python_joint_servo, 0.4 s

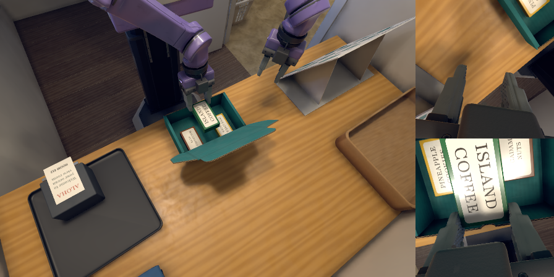R joints 128 7 48 120 -68 -53 113, 390 -18 111, 21 0 -98, 1 -100 0, 55. L joints 125 54 56 118 -46 -87 31, 443 190 207, 0 -9 -100, -77 -64 5, 44. Torso joints 766. Base. Camera 748 -216 713, -35 25 -90, 46 89 7
right.servo_j([2.239, 0.116, 0.837, 2.097, -1.191, -0.918, 1.979])
right.gripper.move(0.055)
left.servo_j([2.186, 0.938, 0.983, 2.053, -0.795, -1.520, 0.535])
left.gripper.move(0.044)
torso.move(0.766)
base.move(0.000, 0.000, 0.000)

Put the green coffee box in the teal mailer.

right.servo_j([2.214, 0.090, 0.814, 2.084, -1.237, -0.887, 2.001])
right.gripper.move(0.053)
